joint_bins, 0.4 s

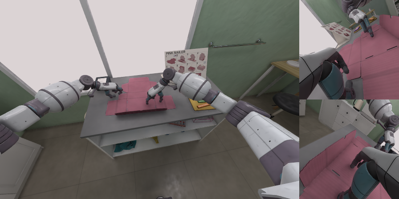R joints 75 37 -58 85 92 -74 -63, 711 -117 22, 0 0 -100, -13 99 0, 59, tips 27 5 153, 22 114 154, 8 54 92. L joints 84 43 -73 72 117 -46 -69, 826 182 21, 12 -23 -97, -30 92 -26, 11, tips 24 -36 133, 26 -80 135, 8 -54 93. Torso joints 461. Base. Head -8 49. Camera 199 -10 637, 66 -9 -75, -14 -99 0

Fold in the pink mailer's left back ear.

128 128 128 128 128 128 128 119 128 128 128 128 128 128 128 128 128 128 127 128 127 128 128 128 22 128 128 128 128 128 128 128 128 128 128 128 128 128 128 128
